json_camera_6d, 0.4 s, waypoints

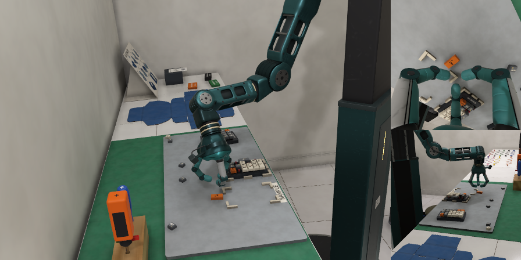R 63 156 1160, 9 91 40, -33 -35 87, 25, tips 0 -21 136, 18 10 136, -18 10 136. Base. Camera 663, -9 -91 -39
{"arm": {"position": [0.063, 0.156, 1.160], "rotation": [-0.938, 0.211, -0.274, -0.335, -0.352, 0.874], "gripper": 0.025, "thumb": [0.000, -0.021, 0.136], "index": [0.018, 0.010, 0.136], "middle": [-0.018, 0.010, 0.136]}, "base": [0.000, 0.000, 0.000]}

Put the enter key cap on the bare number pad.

{"arm": {"position": [0.055, 0.172, 1.148], "rotation": [-0.874, 0.264, -0.408, -0.477, -0.310, 0.822], "gripper": 0.026, "thumb": [0.000, -0.021, 0.137], "index": [0.018, 0.011, 0.137], "middle": [-0.019, 0.010, 0.136]}, "base": [0.000, 0.000, 0.000]}
